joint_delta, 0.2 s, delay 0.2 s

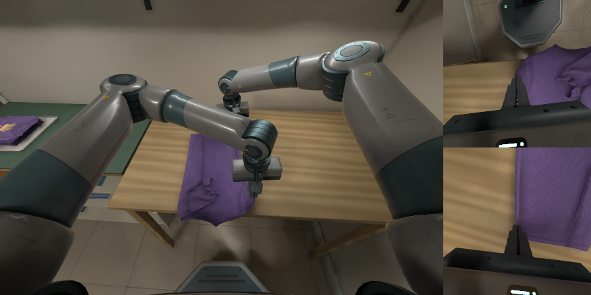R joints 99 9 -119 73 -76 73 -121, 693 -59 35, 0 -11 -99, 0 99 -11, 3. L joints 88 4 -97 119 82 -80 116, 391 -108 57, 0 -10 -99, 0 99 -10, 3. Torso joints 650. Base. Head 0 48. Camera 136 -1 573, 67 0 -75, 0 -100 0

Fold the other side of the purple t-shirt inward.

R510447492459507551509499 L515585531578505521494497 T499 B500500500 E500500
